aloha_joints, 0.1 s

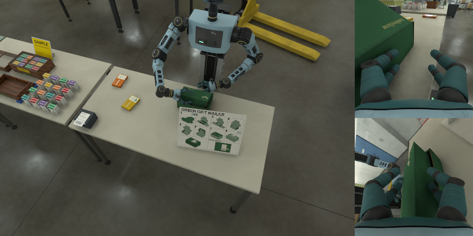R joints 52 24 -63 59 127 -81 43, 473 -10 944, -37 87 -34, 69 1 -72, 51, tips 19 -34 131, 19 34 131, -19 39 131, -19 -34 131. L joints -31 26 -25 112 99 -33 -11, 289 2 839, 38 -89 -24, -92 -39 0, 62, tips 18 40 131, 19 -38 131, -19 -40 131, -19 40 131. Torso joints 749. Base. Camera 1439 325 2190, -51 -24 -83, -36 93 -4
[-0.537, 0.460, -0.433, 1.948, 1.728, -0.583, -0.189, 0.55, 0.018, 0.040, 0.131, 0.019, -0.038, 0.131, -0.019, -0.040, 0.131, -0.019, 0.040, 0.131, 0.907, 0.425, -1.095, 1.032, 2.222, -1.408, 0.743, 0.46, 0.019, -0.034, 0.131, 0.019, 0.034, 0.131, -0.019, 0.039, 0.131, -0.019, -0.034, 0.131, 0.749, 0.000, 0.000, 0.000]

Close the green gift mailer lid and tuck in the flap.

[-0.533, 0.461, -0.434, 1.946, 1.726, -0.584, -0.184, 0.60, 0.018, 0.040, 0.131, 0.019, -0.042, 0.132, -0.019, -0.041, 0.131, -0.019, 0.041, 0.131, 0.965, 0.296, -1.130, 0.786, 2.210, -1.525, 0.711, 0.29, 0.019, -0.025, 0.129, 0.019, 0.020, 0.128, -0.019, 0.024, 0.129, -0.019, -0.021, 0.129, 0.749, 0.000, 0.000, 0.000]
